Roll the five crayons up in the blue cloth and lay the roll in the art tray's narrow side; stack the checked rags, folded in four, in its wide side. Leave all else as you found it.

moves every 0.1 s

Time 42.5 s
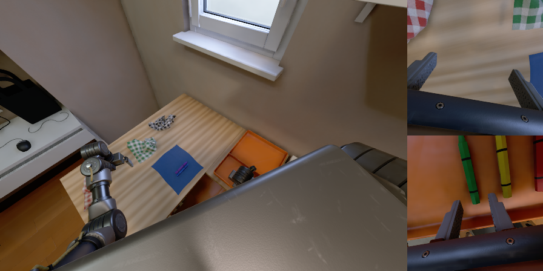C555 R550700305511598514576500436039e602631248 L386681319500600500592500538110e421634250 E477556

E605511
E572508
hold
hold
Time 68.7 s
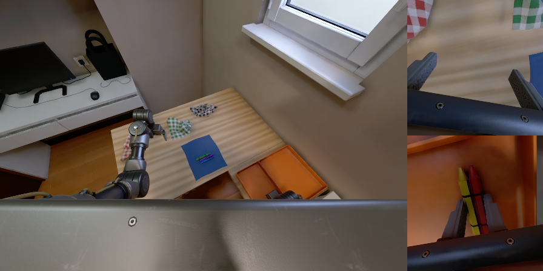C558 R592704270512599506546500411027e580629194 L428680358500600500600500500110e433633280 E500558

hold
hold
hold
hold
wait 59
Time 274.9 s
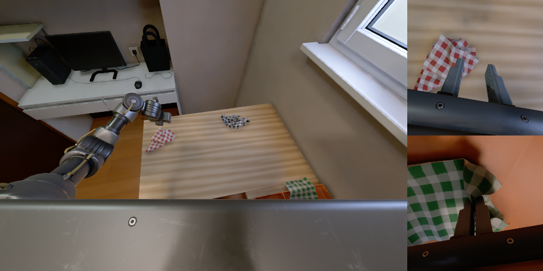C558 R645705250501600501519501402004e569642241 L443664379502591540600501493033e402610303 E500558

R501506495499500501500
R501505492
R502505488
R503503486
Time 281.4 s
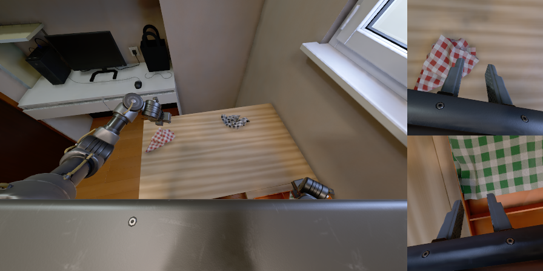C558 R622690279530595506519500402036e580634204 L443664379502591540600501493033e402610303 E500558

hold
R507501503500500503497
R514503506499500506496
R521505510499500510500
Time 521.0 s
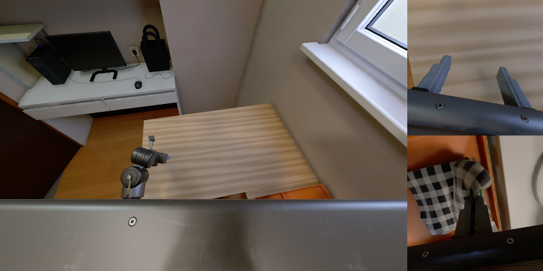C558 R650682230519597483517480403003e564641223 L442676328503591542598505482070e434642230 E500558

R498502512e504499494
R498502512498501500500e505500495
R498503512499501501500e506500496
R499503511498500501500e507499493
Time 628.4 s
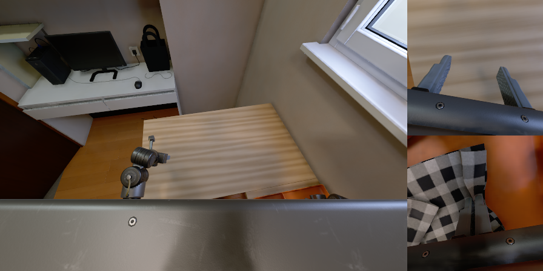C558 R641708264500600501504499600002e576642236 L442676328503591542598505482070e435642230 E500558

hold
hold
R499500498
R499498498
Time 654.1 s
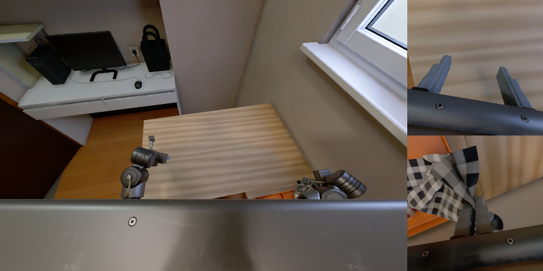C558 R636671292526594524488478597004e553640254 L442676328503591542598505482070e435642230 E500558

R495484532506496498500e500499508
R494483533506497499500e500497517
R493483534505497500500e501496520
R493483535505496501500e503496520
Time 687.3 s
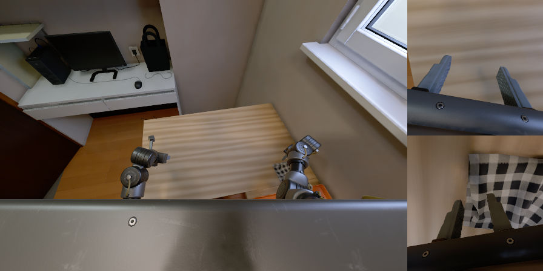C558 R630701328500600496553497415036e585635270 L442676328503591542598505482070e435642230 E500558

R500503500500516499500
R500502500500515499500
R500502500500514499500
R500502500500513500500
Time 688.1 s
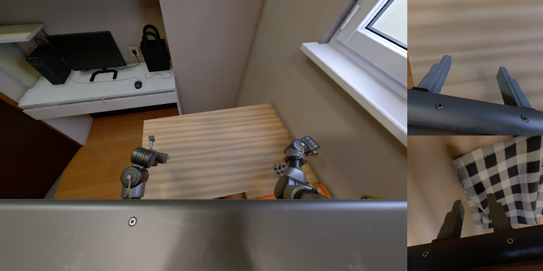C558 R630703328501600496519496402036e583634273 L442676328503591542598505482070e434642230 E500558

hold
hold
R500502500
R500504500
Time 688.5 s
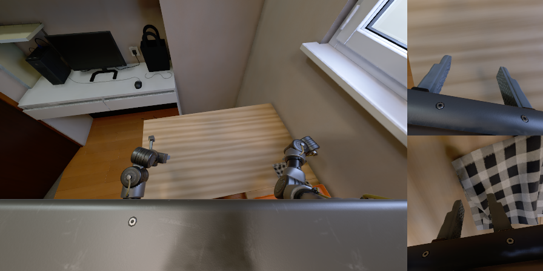C558 R630703328501600496519496402036e583634274 L442676328503591542598505482070e434642230 E500558

R500507500
R501509500
R501511500
R500511500
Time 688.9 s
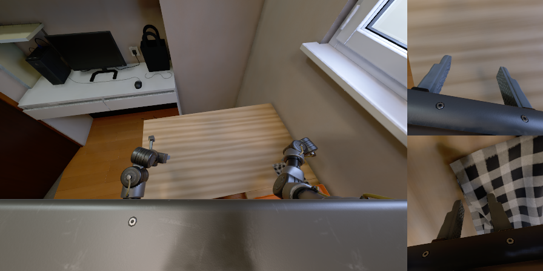C558 R630707328500600496519496402036e583633275 L442676328503591542598505482070e435642230 E500558

R500509499
R500506500
hold
hold
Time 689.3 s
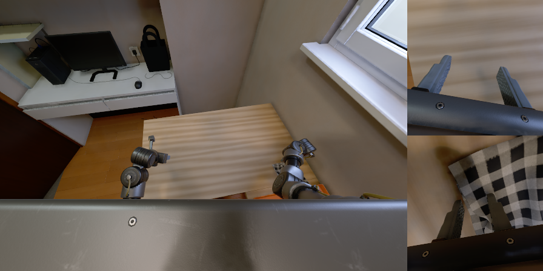C558 R631709328501600496519496402036e583633277 L442676328503591542598505482070e435642230 E500558

hold
R500502500500500500497
hold
R500502499
R500502499501501500496
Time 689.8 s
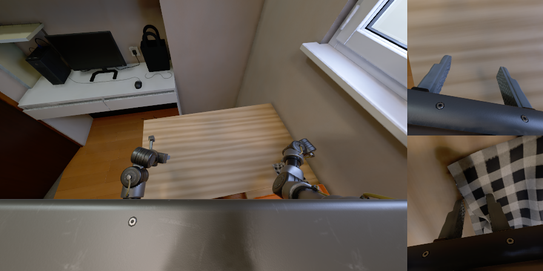C558 R631709328501600496519496402030e583633277 L442676328503591542598505482070e435642230 E500558

R500502498
R500502498500500500496
R500502497
R501502497500500501496
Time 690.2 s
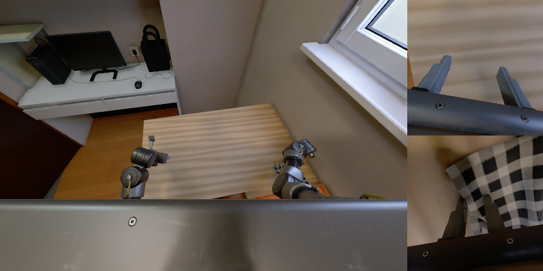C558 R631709327501600496519496402022e582633276 L442676328503591542598505482070e435642230 E500558

R501502496
R501502496500500500496
R500502496
R500502496500500500496
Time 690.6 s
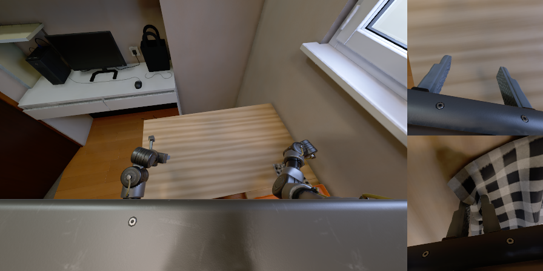C558 R631709326501600496519496402015e582634275 L442676328503591542598505482070e435642230 E500558

R500502495
R500502496500500500496
R500502496
R500502497500500500497
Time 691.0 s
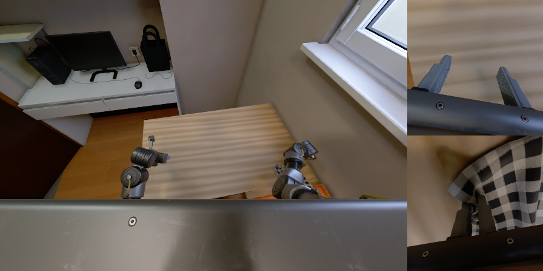C558 R631709325501600496519496402005e582634274 L442676328503591542598505482070e435642230 E500558

R500502497
R500502498500500500503
hold
R500502498500500500497
hold
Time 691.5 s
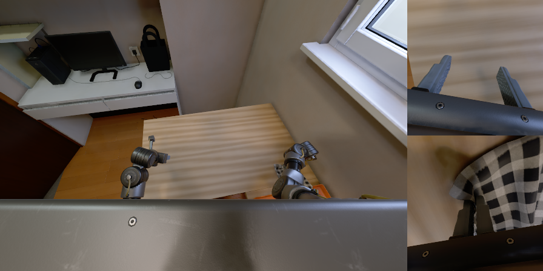C558 R631709324501600497519497402003e582634273 L442676328503591542598505482070e435642230 E500558

hold
R500503499500500500503
R500502499499500500497
hold
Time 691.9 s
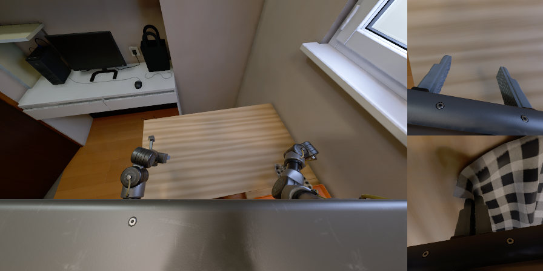C558 R632709324501600497519496402003e582635273 L442676328503591542598505482070e435642230 E500558

hold
R499502499500500501506
hold
R500502499500500500506
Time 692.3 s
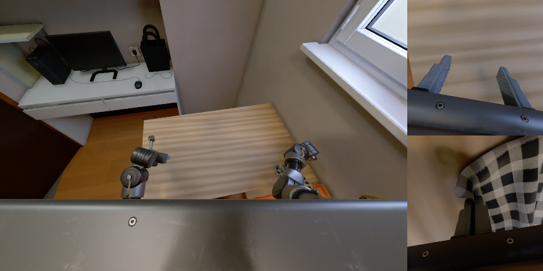C558 R631709324500600496519496402003e582634273 L442676328503591542598505482070e435642230 E500558

hold
R499500499
R499496499
R500491499
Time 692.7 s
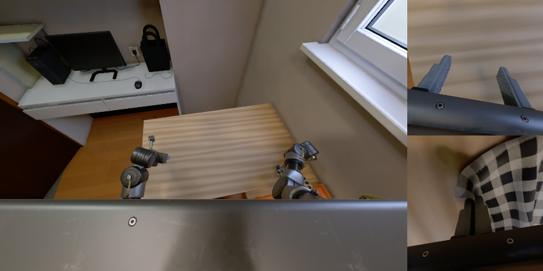C558 R631708324501600496519496402003e582635272 L442676328503591542598505482070e435642230 E500558

R501488500
R500489500
R499492500
R500495500
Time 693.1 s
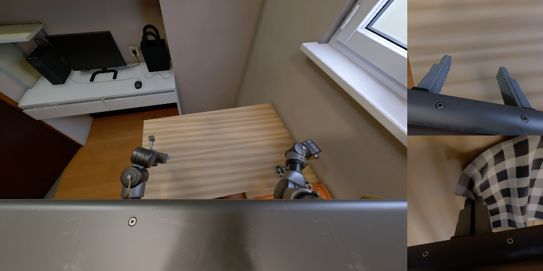C558 R631704324501600496519496402003e583635271 L442676328503591542598505482070e435642230 E500558

hold
hold
hold
R500496500502500500500
R500490500503500500500
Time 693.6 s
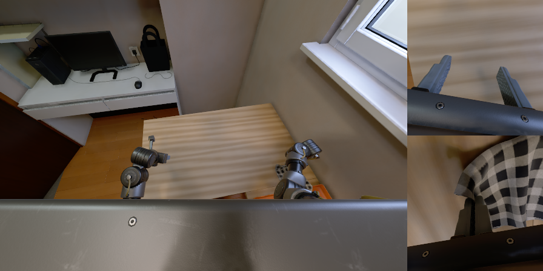C558 R631704324500600496519496402003e583635270 L442676328503591542598505482070e434642230 E500558

R499483501504500499500
R499477501504500499500
R500473501505500499500
R500470501506500499500
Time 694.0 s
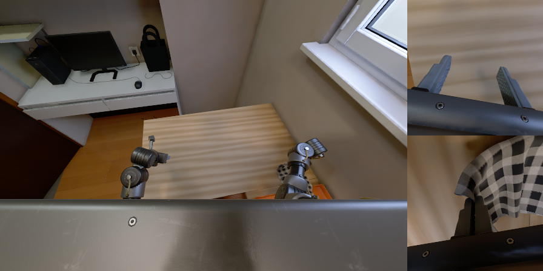C558 R631694324502600503519503402003e583637265 L442676328503591542598505482070e435642230 E500558

R499471502506500499500
R499472502505500500500
R499475503505500500500
R499477503505500499500
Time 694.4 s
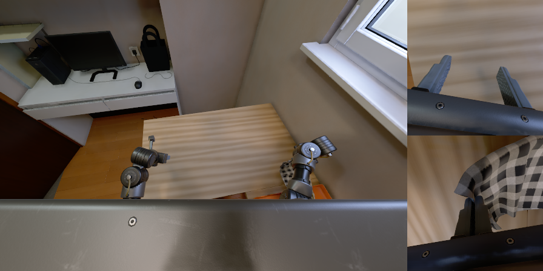C558 R631684325503599510519510402003e585638261 L442676328503591542598505482070e435642230 E500558

R499479504505500499500
R499478505505500499500
R498478506505500499500
R498479507505500499500
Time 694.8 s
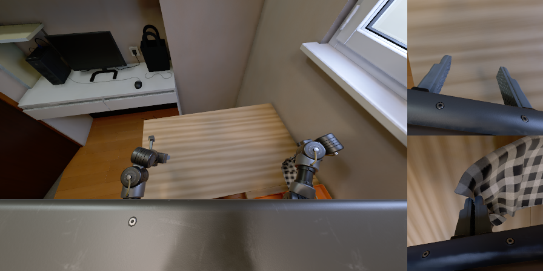C558 R630674327505598518519517403003e586638259 L442676328503591542598505482070e434642230 E500558

R498480508505499499500
R498480508505499499500
R497480508504500499500
R497480509504500499500
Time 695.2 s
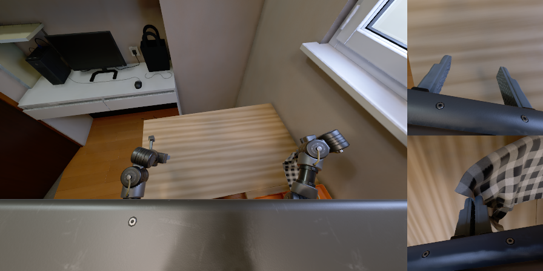C558 R629666330506597524520523405003e588637259 L442676328503591542598505482070e434642230 E500558

R498481509505500499500e507498502
R498482509505500499500e506498502
R497482509504500499500
R497482510504500499500
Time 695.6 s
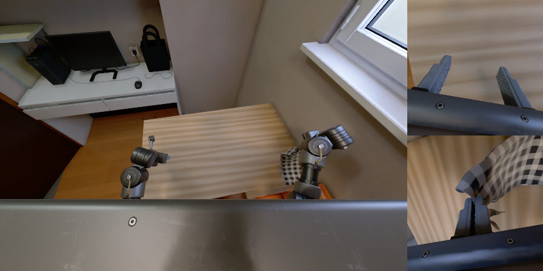C558 R628658334508595530520528406003e590637260 L442676328503591542598505482070e435642230 E500558

R497482511504500499500
R497482512504500499500
R496481513504500500500
R496481514504500500500
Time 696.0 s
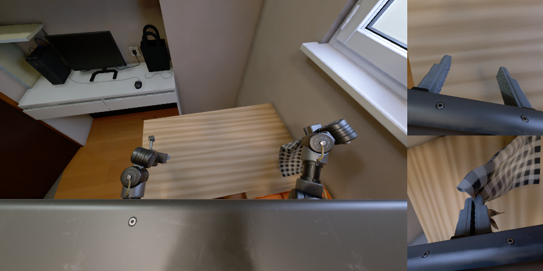C558 R627651339509593536520533408003e592635263 L442676328503591542598505482070e435642230 E500558

R496481515504500500500
R497482515504500499500
R497482515504500499500
R496483514504500499500
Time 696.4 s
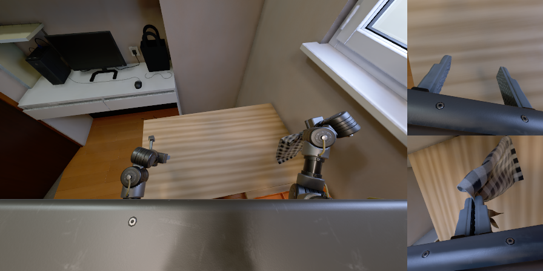C558 R626643345510591540521538410003e594633267 L442676328503591542598505482070e435642230 E500558

R496485513504500499500
R497487512504500500500
R498489510503500500500
R498491508503500500500
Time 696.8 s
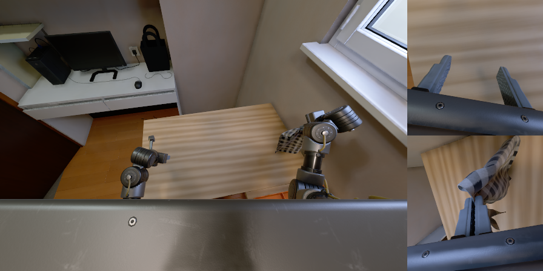C558 R624638350510589545521542412003e594632271 L442676328503591542598505482070e435642230 E500558

R498493506503500499500
R499495504
R499498502
hold
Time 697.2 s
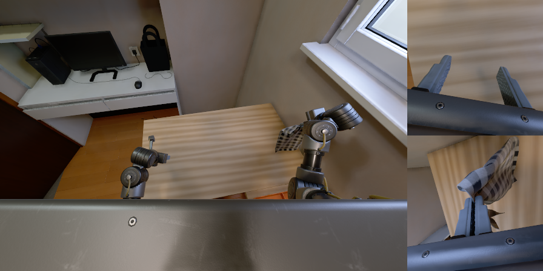C558 R624636351511587547521544413003e594632272 L442676328503591542598505482070e435642230 E500558

hold
hold
hold
hold
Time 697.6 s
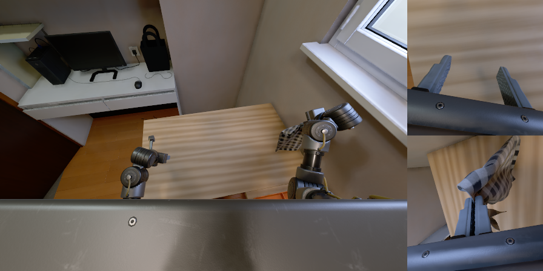C558 R624636351511588547521544413003e594632272 L442676328503591542598505482070e435642230 E500558

hold
hold
hold
hold
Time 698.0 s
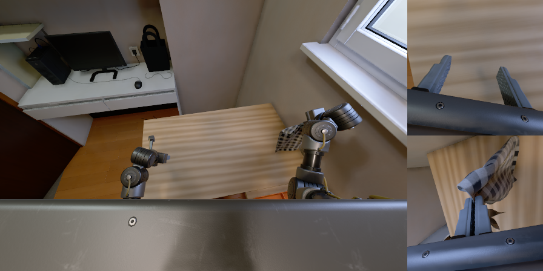C558 R624636351511588547521544413003e594632272 L442676328503591542598505482070e435642230 E500558

hold
hold
hold
hold
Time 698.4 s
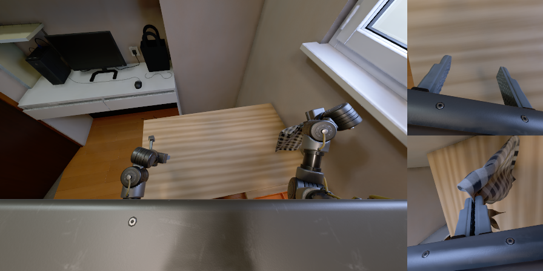C558 R624636351511588547521544413003e594632272 L442676328503591542598505482070e435642230 E500558

hold
hold
hold
hold
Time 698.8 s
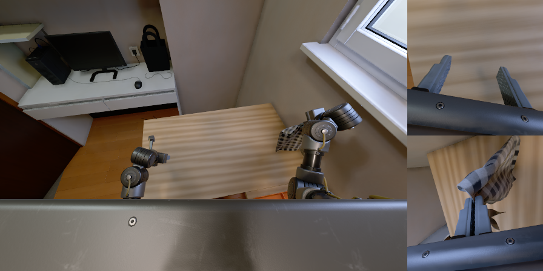C558 R624636351511588547521544413003e594632272 L442676328503591542598505482070e435642230 E500558

hold
hold
hold
hold
hold
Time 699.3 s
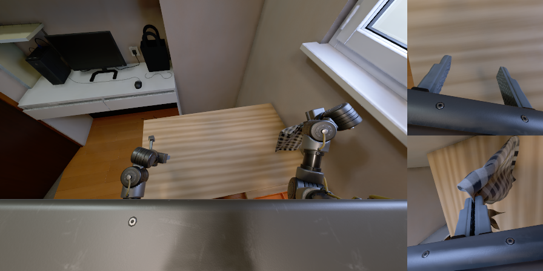C558 R624636351511588547521544413003e594632272 L442676328503591542598505482070e435642230 E500558

hold
hold
hold
hold
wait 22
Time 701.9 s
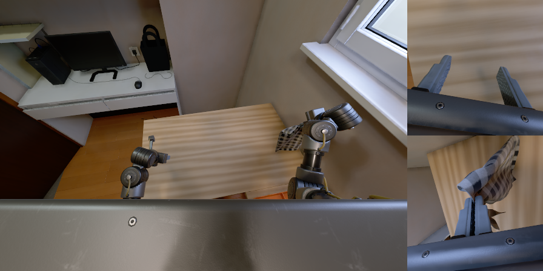C558 R624636351511588547521544413003e594632272 L442676328503591542598505482070e435642230 E500558

R500502498500499501500
R501504496500499502500
R502508493499499503500
R502511490498500503500
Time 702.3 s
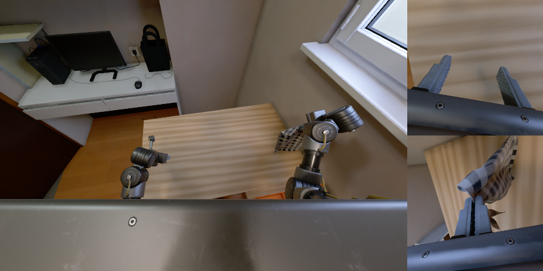C558 R624638350508588547521545413003e592632272 L442676328503591542598505482070e435642230 E500558

R503514488498500503500
R503515487498499503500
R503516486498499503500
R503515486498500503500
